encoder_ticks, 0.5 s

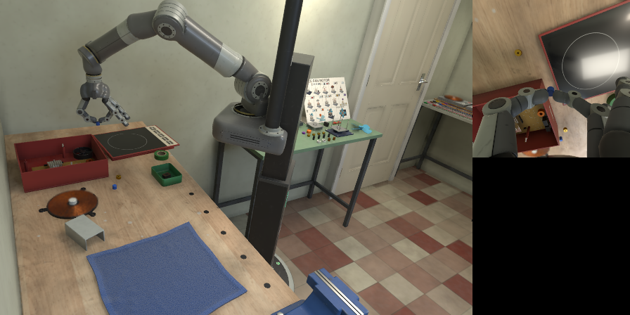R joints -39 53 -42 84 19 70 116, 671 127 1005, -2 -1 -100, -85 -53 2, 6, tips 0 -17 158, 30 119 162, 0 13 160, -30 112 167. Torso joints 862. Base. Camera -201 1317 1615, 19 -87 -46, -96 -27 12
1603,2646,1565,3007,2260,2844,3373,6,0,-17,158,30,119,162,0,13,160,-30,112,167,862,0,0,2048

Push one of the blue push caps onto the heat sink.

1556,2715,1598,2837,2211,2933,3403,0,0,-12,156,30,119,162,0,6,157,-30,112,168,862,0,0,2048
